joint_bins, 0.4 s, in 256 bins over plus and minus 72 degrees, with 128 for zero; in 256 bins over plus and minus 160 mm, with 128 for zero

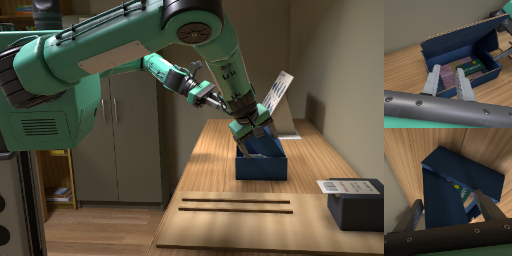R joints 110 26 -127 105 -108 26 -13, 633 -19 108, 41 47 -78, -84 -14 -52, 90. L joints 96 64 -109 136 16 -43 62, 558 173 195, 80 -44 -41, -57 -78 -27, 27. Torso joints 633. Base. Camera 382 -1048 392, 5 98 -21, 100 -6 -3

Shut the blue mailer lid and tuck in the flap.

126 128 128 128 125 128 129 214 147 111 116 125 144 130 83 80 134 128 128 128
